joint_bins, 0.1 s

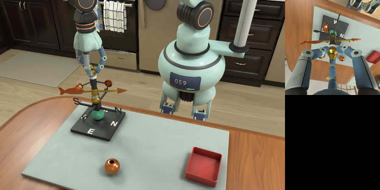R joints 36 20 99 6 54 -116, 396 -285 266, 1 0 -100, 22 98 0, 21, tips 0 -18 146, 16 10 146, -16 10 146. Torso joints 275. Base. Camera 1069 143 720, -76 -27 -59, -33 94 -1

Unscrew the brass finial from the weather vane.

128 128 129 128 127 87 11 128 128 128 128 128 128 128 128 128 128 128 128 128
